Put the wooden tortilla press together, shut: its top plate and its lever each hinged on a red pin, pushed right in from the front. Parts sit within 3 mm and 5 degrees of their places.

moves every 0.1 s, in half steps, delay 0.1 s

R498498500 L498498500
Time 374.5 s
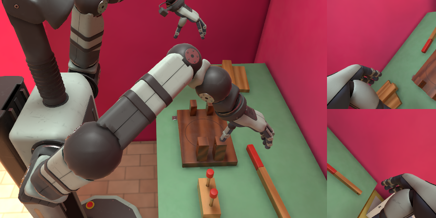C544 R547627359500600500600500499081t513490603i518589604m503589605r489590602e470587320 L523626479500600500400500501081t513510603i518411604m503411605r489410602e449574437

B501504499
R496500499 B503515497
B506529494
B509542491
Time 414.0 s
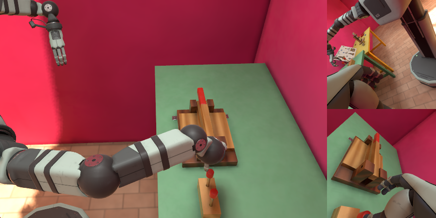C544 R537682379500600500547500588052t513507605i520571605m505571605r492534556e464626333 L384668508494600498461500592073t512504605i518418606m503418606r489417602e332598487

hold
hold
hold
hold
R498498500
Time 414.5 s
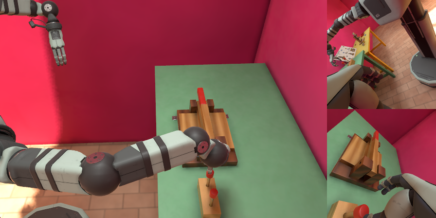C544 R538682379500600500547500588052t513507605i520571605m505571605r492534556e464626333 L384668508494600498461500592073t512504605i518418606m503418606r489417602e332598487

R496498501
R493498503
hold
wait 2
R491490491
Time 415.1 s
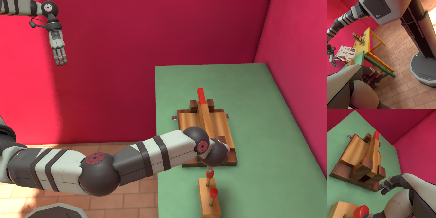C544 R538682379500600500547500588052t513507605i520571605m505571605r492534556e464626333 L383668508494600498461500592073t512504605i518418606m503418606r489417602e332598487

R487482482
R485480478
R487484480
R491490491
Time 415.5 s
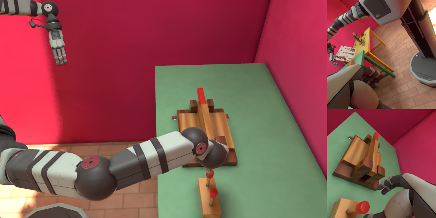C544 R536679375500600500547500588052t513507605i520571605m505571605r492534556e462625329 L383668507494600498461500592073t512504605i518418606m503418606r489417602e332598487

R494496497
hold
hold
hold
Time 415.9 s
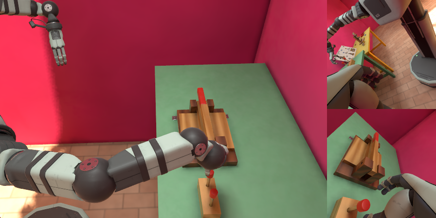C544 R535679375500600500547500588052t513507605i520571605m505571605r492534556e462625329 L383668508494600498461500592073t512504605i518418606m503418606r489417602e332598488

hold
R496496499
R496494499
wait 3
R498514500t500503500i500497500m500497500
